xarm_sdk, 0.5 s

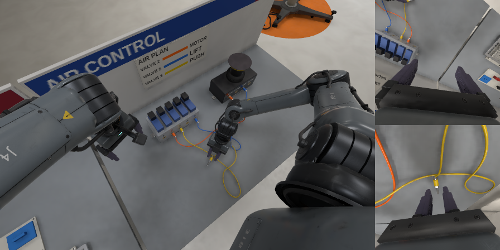R 237 -317 59, -4 38 -92, -100 -10 1, 28. L 455 -86 396, 0 0 -100, 0 100 0, 94. Base. Camera 197 -50 896, 26 -35 -90, -80 -59 0
right.set_servo_cartesian([237.0, -317.3, 58.7, 179.7, 22.8, -84.5])
right.set_gripper_position(258)
left.set_servo_cartesian([455.4, -86.1, 396.5, -180.0, 0.0, 180.0])
left.set_gripper_position(850)
base.move(0.0, 0.0, 0.0)

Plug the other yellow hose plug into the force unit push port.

right.set_servo_cartesian([238.3, -318.8, 21.4, 179.7, 31.1, -86.6])
left.set_servo_cartesian([455.3, -86.2, 396.5, -180.0, 0.0, 180.0])
